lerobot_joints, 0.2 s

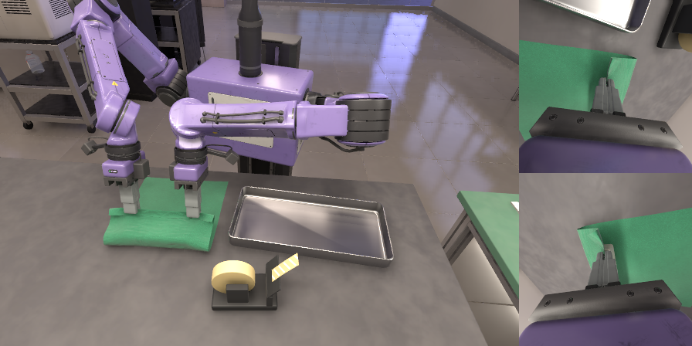R joints 160 24 32 118 117 54 115, 475 -133 68, 30 7 -95, -93 -23 -30, 2. L joints 120 19 79 111 66 102 162, 431 1 58, 32 8 -94, 91 23 34, 2. Torso joints 628. Base. Camera 817 289 566, -72 -24 -65, -33 94 1
{"right_j1.pos": 159.6, "right_j2.pos": 24.2, "right_j3.pos": 31.9, "right_j4.pos": 118.3, "right_j5.pos": 117.4, "right_j6.pos": 54.0, "right_j7.pos": 114.6, "right_grip.pos": 2, "left_j1.pos": 119.8, "left_j2.pos": 19.2, "left_j3.pos": 79.1, "left_j4.pos": 111.0, "left_j5.pos": 65.5, "left_j6.pos": 101.6, "left_j7.pos": 161.9, "left_grip.pos": 2, "t1.pos": 628.0, "forward.pos": 0.0, "left.pos": 0.0, "turn_left.pos": 0.0}

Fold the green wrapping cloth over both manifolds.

{"right_j1.pos": 161.4, "right_j2.pos": 24.6, "right_j3.pos": 30.0, "right_j4.pos": 123.5, "right_j5.pos": 115.0, "right_j6.pos": 48.2, "right_j7.pos": 120.5, "right_grip.pos": 0, "left_j1.pos": 119.4, "left_j2.pos": 18.9, "left_j3.pos": 78.8, "left_j4.pos": 111.5, "left_j5.pos": 65.0, "left_j6.pos": 101.3, "left_j7.pos": 163.0, "left_grip.pos": 0, "t1.pos": 628.0, "forward.pos": 0.1, "left.pos": 0.0, "turn_left.pos": 0.0}
